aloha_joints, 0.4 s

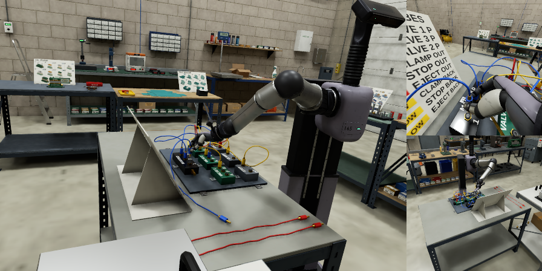R joints 115 39 -69 120 1 26 125, 8 -622 110, 17 -65 -74, -97 -26 0, 3, tips 13 29 104, 13 51 105, 6 38 52, -8 36 47. Torso joints 829. Base. Camera 1104 -745 503, -95 15 -29, 13 99 8
[1.999, 0.679, -1.199, 2.098, 0.020, 0.447, 2.185, 0.03, 0.013, 0.029, 0.104, 0.013, 0.051, 0.105, 0.006, 0.038, 0.052, -0.008, 0.036, 0.047, 0.829, 0.000, 0.000, 0.000]

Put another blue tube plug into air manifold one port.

[1.933, 0.683, -1.144, 2.095, 0.088, 0.484, 2.185, 0.00, 0.014, 0.042, 0.100, 0.015, 0.038, 0.100, 0.006, 0.038, 0.052, -0.008, 0.036, 0.047, 0.829, 0.000, 0.000, 0.000]
